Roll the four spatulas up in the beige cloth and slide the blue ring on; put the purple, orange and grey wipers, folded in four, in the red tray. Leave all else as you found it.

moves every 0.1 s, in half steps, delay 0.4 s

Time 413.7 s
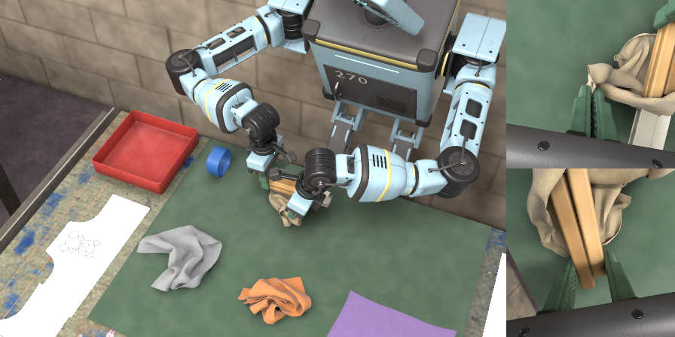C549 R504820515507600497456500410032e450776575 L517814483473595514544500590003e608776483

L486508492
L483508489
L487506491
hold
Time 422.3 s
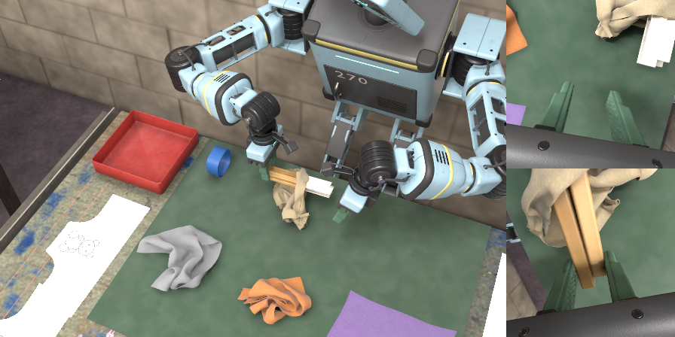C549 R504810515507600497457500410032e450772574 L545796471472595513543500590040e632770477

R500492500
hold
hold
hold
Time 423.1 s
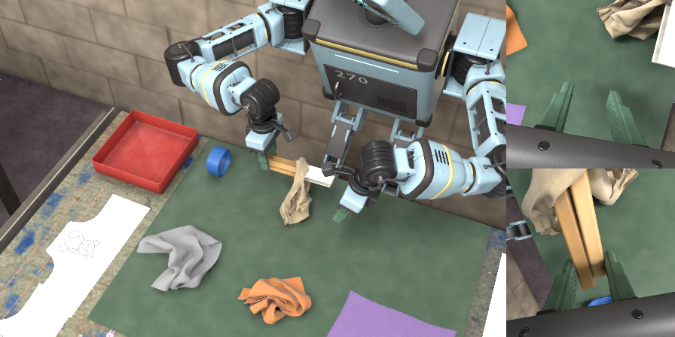C549 R504801515507600497456500410032e450766573 L545796471472595513543500590040e632770478

hold
hold
hold
hold
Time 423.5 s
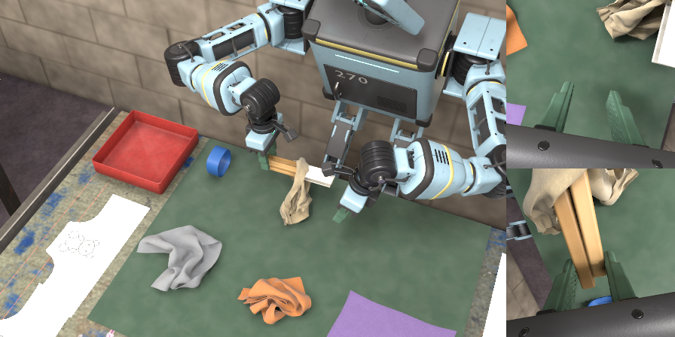C549 R504801515507600497456500410032e450766573 L545796471472595513543500590040e632770478

hold
hold
hold
hold
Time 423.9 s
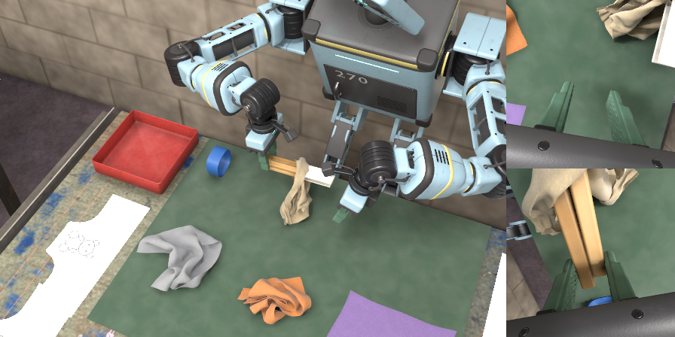C549 R504801515507600497456500410032e450766573 L545796471472595513543500590040e632770478

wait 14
L506490508504504507515
L510480515510508515530
L512478519511510518500
L512478519511510518524
L512478519511508518500
L512478519511508518516e531508502
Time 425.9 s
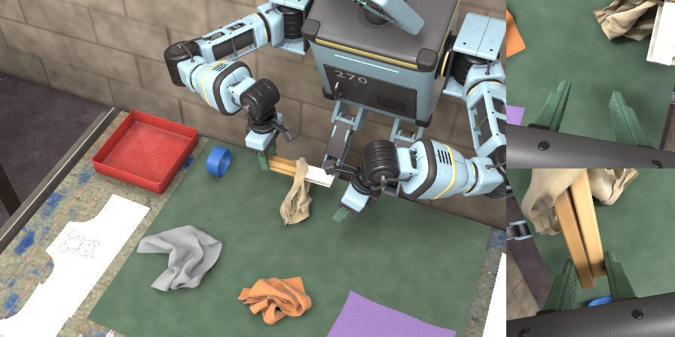C549 R504802515507600497456500410032e450766573 L545794472469594516545500589054e633770478

L512478519511510518500
L511478518510510515500
L506486511507504510500
hold
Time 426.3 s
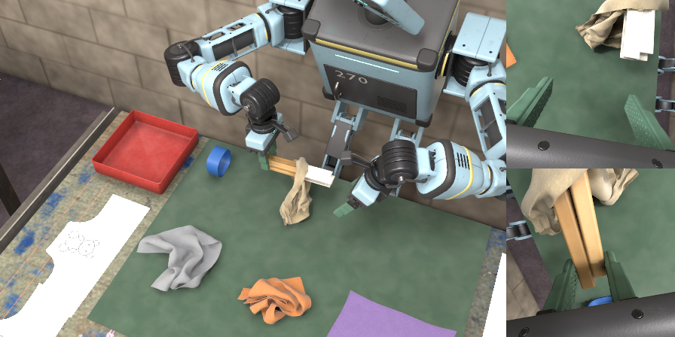C549 R504802515507600497456500410032e450766573 L548790477458587526551500586092e640774478

hold
L500500500
hold
hold
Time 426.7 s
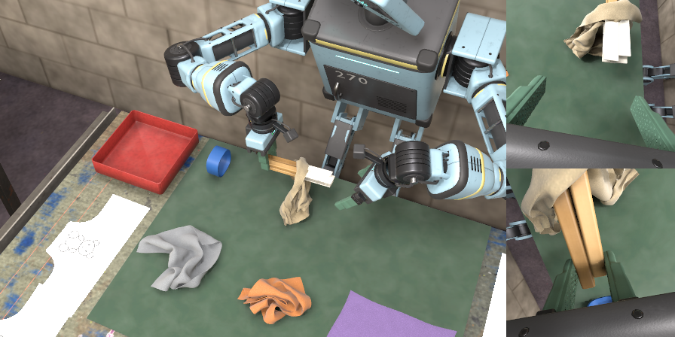C549 R504801515507600497456500410032e450767573 L550786480451581533555500583100e645775479

hold
hold
hold
hold
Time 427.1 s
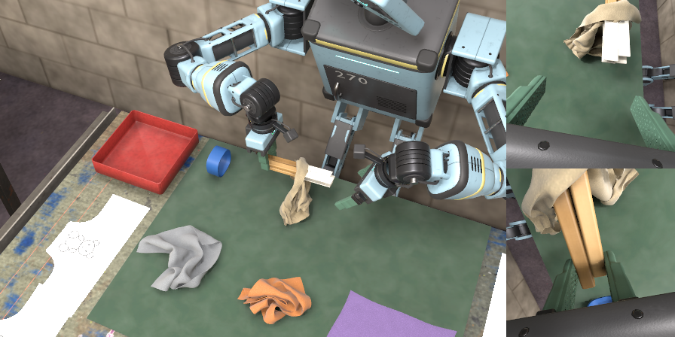C549 R504801515507600497456500410032e450767573 L550786480451581533555500583100e645775479

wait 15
R496478499503500508500 L530500479500500500487
R490456499508500515500e515452475 L562500460500500500475
R491448497509500520500e518432475 L579500451
R490450499511500521500e519428480 L576500451500502500482
R487450499511500521500e521426484 L572500452
R487448499509500520500e525430485 L572500452500500500488e526498505
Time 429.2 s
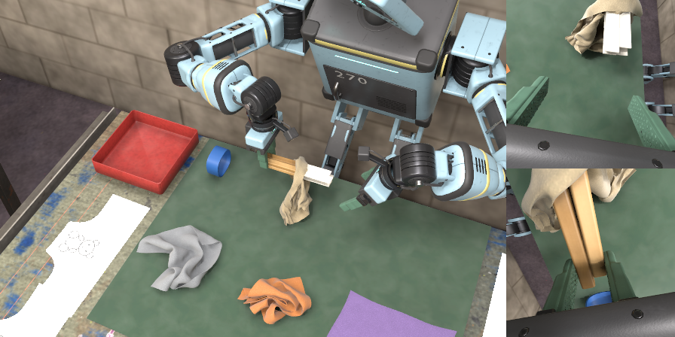C549 R503798515503600499457500410032e451765571 L554786477451581533555500583087e647776479

R490448499509500520500e526436486 L572500452e541494511
R490450499511498521500e532434486 L569502455
R491462497512498522500e536438485 L543500475
R493474499512500525500e538448483 L512500493
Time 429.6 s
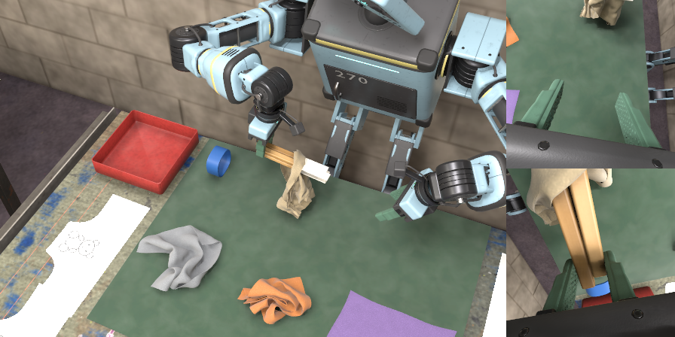C549 R501787514487599507456500410032e455750567 L571786466451581533556500583055e658775481

R493480499514500526500e542452482
R493478499512500528500e545450484
R496478499511500527500e548450487
R496480499512500525500e555448488
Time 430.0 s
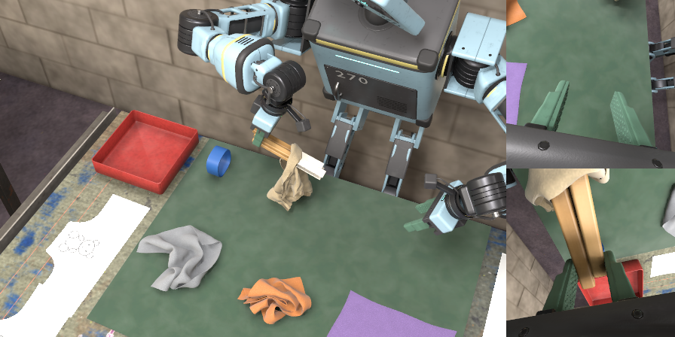C549 R499777514471594515457501410032e462735564 L583786458451581533556500583050e666774484

R494478497514500526500e560448488
R496476496514500526500e565450489
R497476497514498526500e566454491
R497476497512498528500e568460492
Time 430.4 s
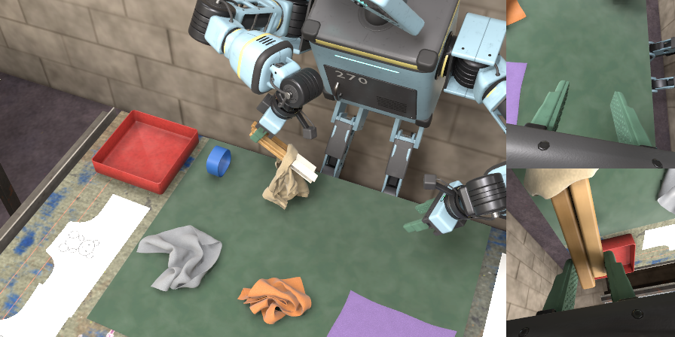C549 R497773514452584524456500410032e472724560 L583786458451581533556500583050e666774484

R496476499511500527500e569464493
R496478499511500524500e566472494
R499486499508500515500e542486496
hold
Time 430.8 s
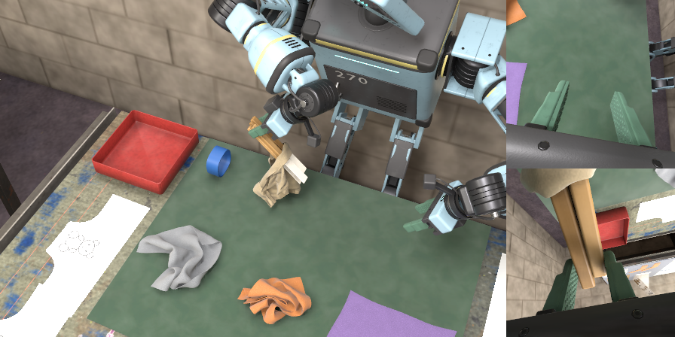C549 R496768513436569532457501410032e486714558 L583786458451581533556500583050e666774484

hold
hold
hold
hold
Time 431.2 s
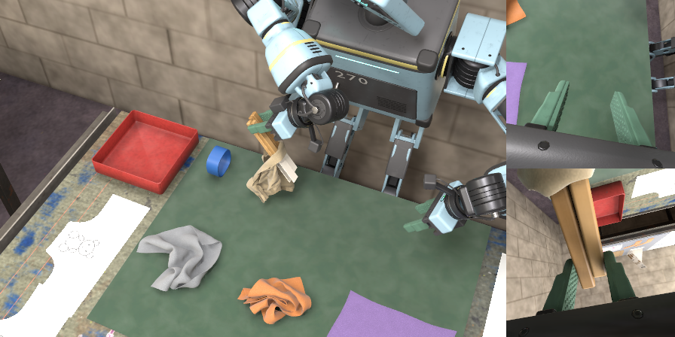C549 R495764513426557536456500410032e499708556 L583786458451581533556500583050e666774484

hold
hold
hold
hold
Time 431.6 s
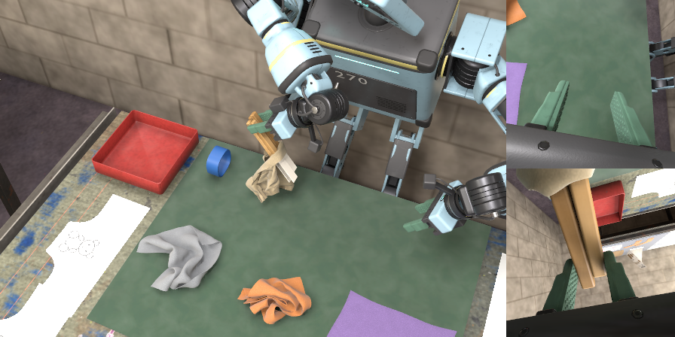C549 R495764513426557536456500410032e499708556 L583786458451581533556500583050e666774484

hold
hold
hold
hold
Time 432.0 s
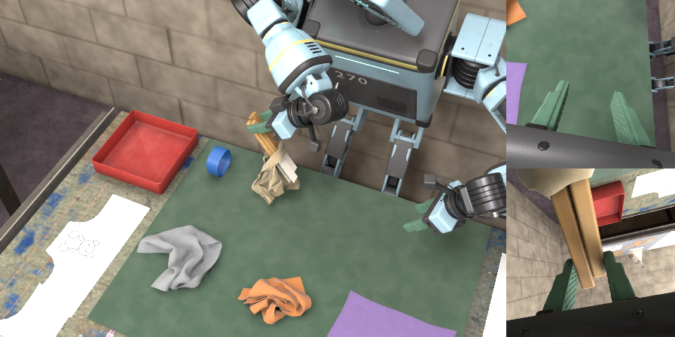C549 R495764513426557536456500410032e499708556 L583786458451581533556500583050e666774484

hold
hold
hold
hold
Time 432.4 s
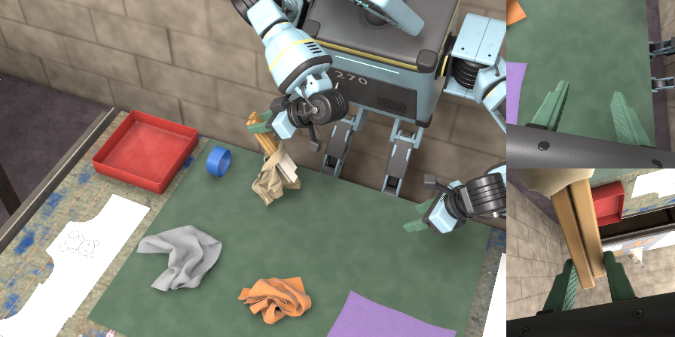C549 R495764513426557536456500410032e499708556 L583786458451581533556500583050e666774484

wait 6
R501510499494500489500
R503520497489500476500
R501524499488500472500
R500522497486500474500
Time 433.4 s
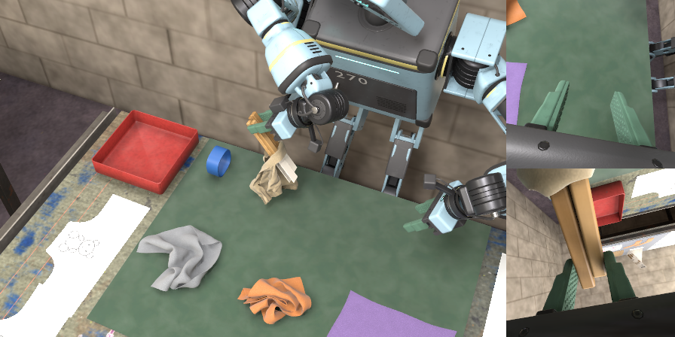C549 R495764513426557536456500410032e499708556 L583786458451581533556500583050e666774484

R503522497486500474500
R504522496486500474500e461502521
R503522497488500472500e460504523
R503520497486502471500
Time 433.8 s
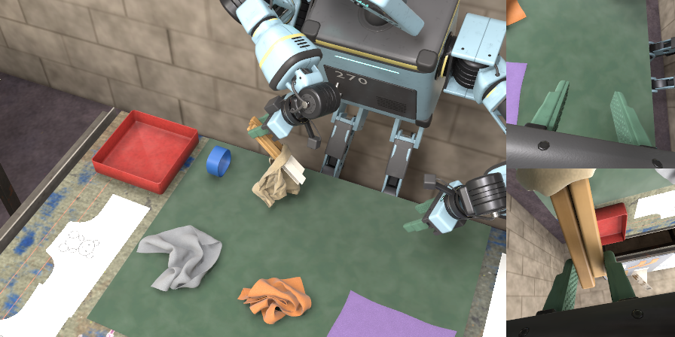C549 R496768513437571531456501410032e493708559 L583786458451581533556500583050e666774484

R503522497485502472500e448522520
R504520496486500474500e444530519
R504520496488500472500e448530520
R503522497486500474500 L496500504
